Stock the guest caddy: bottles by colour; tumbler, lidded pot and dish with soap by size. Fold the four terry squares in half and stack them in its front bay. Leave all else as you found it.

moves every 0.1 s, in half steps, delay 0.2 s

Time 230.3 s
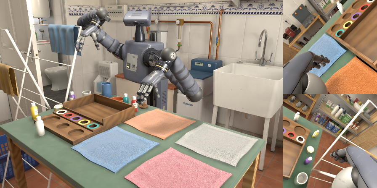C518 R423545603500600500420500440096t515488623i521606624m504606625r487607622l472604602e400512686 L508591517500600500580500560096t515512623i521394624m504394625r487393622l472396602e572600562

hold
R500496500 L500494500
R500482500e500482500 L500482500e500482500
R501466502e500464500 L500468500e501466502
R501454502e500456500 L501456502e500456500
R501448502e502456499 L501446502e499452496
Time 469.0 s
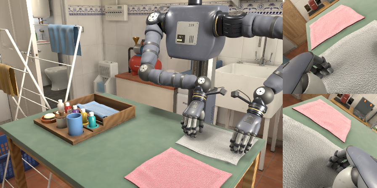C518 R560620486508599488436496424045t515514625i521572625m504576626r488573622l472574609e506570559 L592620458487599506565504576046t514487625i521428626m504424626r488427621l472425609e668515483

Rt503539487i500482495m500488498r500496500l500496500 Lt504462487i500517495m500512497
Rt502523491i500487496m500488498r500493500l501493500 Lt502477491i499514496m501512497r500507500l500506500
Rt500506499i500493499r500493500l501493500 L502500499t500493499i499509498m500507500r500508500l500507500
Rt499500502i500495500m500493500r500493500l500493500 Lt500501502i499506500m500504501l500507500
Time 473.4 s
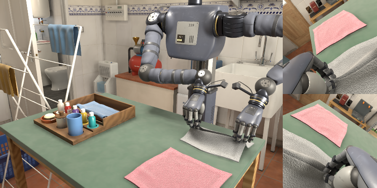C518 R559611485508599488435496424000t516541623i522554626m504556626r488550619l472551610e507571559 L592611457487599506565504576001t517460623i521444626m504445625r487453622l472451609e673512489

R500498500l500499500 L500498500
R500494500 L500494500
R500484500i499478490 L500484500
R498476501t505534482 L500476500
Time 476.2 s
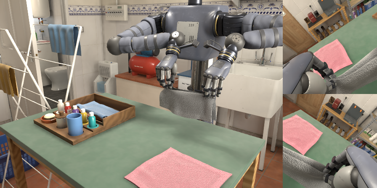C518 R529571501508599489437497422000t516540624i521554626m504556626r488550619l472549610e466534557 L562570473488599507567503574001t517460624i521444627m505445626r487453622l472451609e664512479

R439496535502498499500 L439496535500502500500
R439496535502498499500 L439496535499502498500
R439496535e457484571 L439498535499504498500
R439496535502498499500e459482575 L441498534
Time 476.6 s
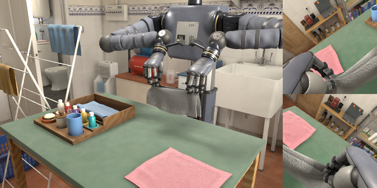C518 R515570508508599490439498421000t516540624i521554626m504556626r488550619l472549610e455533570 L548570480489599507569503573001t517460624i521444627m505445626r487453622l472451609e647516467

R441498534502496499500e465486579 L443498535500502500500
R446498537e473492579 L444498537
R448498538e477498580 L446498539500502500500
R448500540500498500500 L448498540
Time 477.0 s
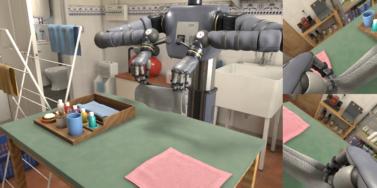C518 R502569516509599492440499420000t516540624i521554626m504556626r488550619l472549610e446530587 L534569488490599507570502571001t517460624i521444627m505445626r487453622l472451609e627520460

R448500540 L449498542
R448498540 L449500542499502498500
R448500540 L450500540
R448500540502498501500 L450500540
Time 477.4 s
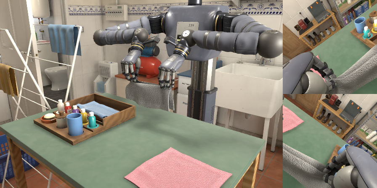C518 R490569524509599492441499419000t516540624i521554626m504556626r488550619l472549610e442528605 L522569497490599507571502571001t517460624i521444627m505445626r487453622l472451609e607523459

R448500540 L449500542
R451500542 L448500540500502500500e426502519
R449500542 L450500540e433496520
R448498540500498500500 L450500540t503465481
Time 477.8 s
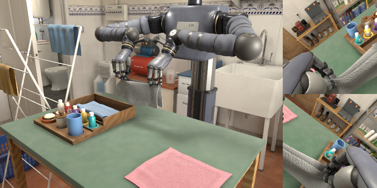C518 R478569533508599493442499419000t516540624i521554626m504556626r488550619l472549610e442524624 L511569506491599507571501570001t517460624i521444627m505445626r487453622l472451609e590525461

R448498540 L450500540
R448500540 L448500540500502500500
R448500540 L448500540
R450500540500498500500 L451500542e443498534
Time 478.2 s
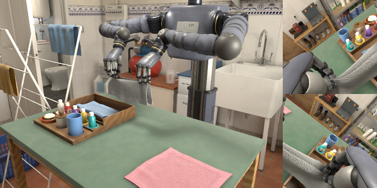C518 R467569543508599493443499418000t516540624i521554626m504556626r488550619l472549610e445519641 L500569514492599507572501570001t517460624i521444627m505445626r487453622l472451609e575525467

R450500540 L451498542e445496535
R448498540 L450498540500502500500e449498536
R448498540 L448500540e452498537
R450500540502498499500 L448500540
